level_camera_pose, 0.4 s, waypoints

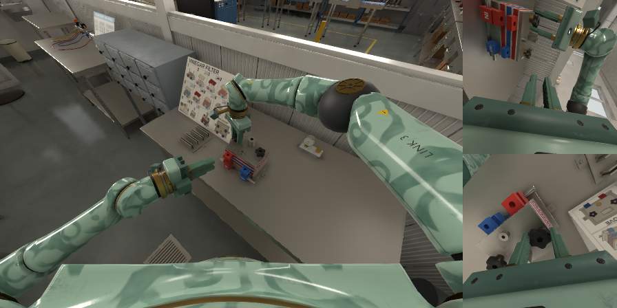R 22 461 445, 0 100 0, -45 0 89, 37. L -64 380 257, 81 18 56, 9 -98 18, 13. Base. Head 0 52. Camera 592, 0 79 61, 100 0 0
R506615361500600500455500589037 L484595314581518556509402518013 B500500500 E500500

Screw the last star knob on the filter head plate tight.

R506615361500600500546500589027
